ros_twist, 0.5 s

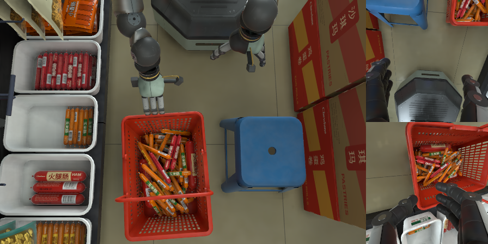R 611 -221 385, 38 2 -93, 92 7 38, 33, tips 0 -26 145, 23 24 146, 0 24 146, -23 24 146. L 483 43 481, 0 0 -100, 0 -100 0, 126, tips 0 76 145, 23 -74 147, 0 -74 147, -23 -74 147. Camera 830 -130 1270, -18 0 -98, 0 100 0

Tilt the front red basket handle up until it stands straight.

right_twist: {linear: {x: 0.000, y: 0.001, z: -0.091}, angular: {x: 0.00, y: 0.00, z: 0.00}}
right_gripper: {position: 0.033}
right_thumb: {thumb_x: 0.000, thumb_y: 0.000, thumb_z: 0.000}
right_index: {index_x: 0.000, index_y: 0.000, index_z: 0.000}
right_middle: {middle_x: 0.000, middle_y: 0.000, middle_z: 0.000}
right_ring: {ring_x: 0.000, ring_y: 0.000, ring_z: 0.000}
left_twist: {linear: {x: 0.002, y: -0.001, z: -0.090}, angular: {x: 0.00, y: 0.00, z: 0.00}}
left_gripper: {position: 0.126}
left_thumb: {thumb_x: 0.000, thumb_y: 0.000, thumb_z: 0.000}
left_index: {index_x: 0.000, index_y: 0.000, index_z: 0.000}
left_middle: {middle_x: 0.000, middle_y: 0.000, middle_z: 0.000}
left_ring: {ring_x: 0.000, ring_y: 0.000, ring_z: 0.000}
